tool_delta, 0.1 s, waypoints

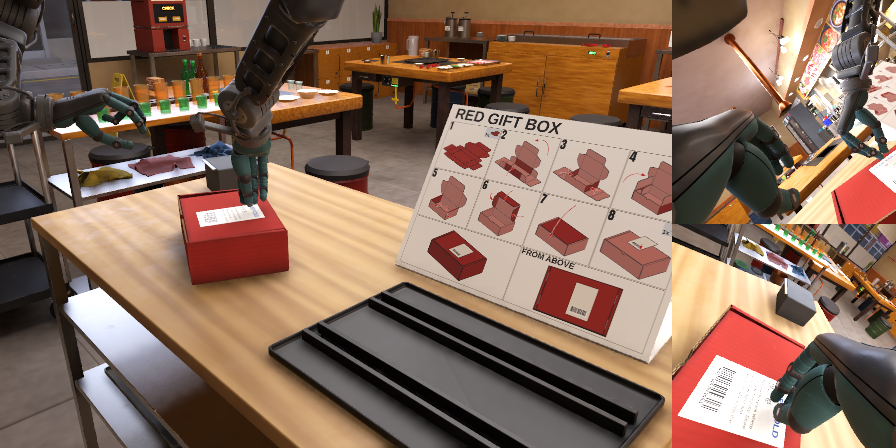R -164 337 981, 0 100 -1, -14 1 99, 0, tips 13 38 123, 23 53 126, 4 53 126, -13 54 122. L -380 235 1048, 68 67 29, -66 74 -16, 24, tips 15 -27 124, 24 -66 125, 6 -66 125, -10 -40 66. Base. Camera 1262, 0 37 93, 100 1 0

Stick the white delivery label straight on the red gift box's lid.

R502471471499500501541t501478501i500521501m500523500r501519500 L501500500501500500501t500500500i500500500m500500500r500500500 B500500500
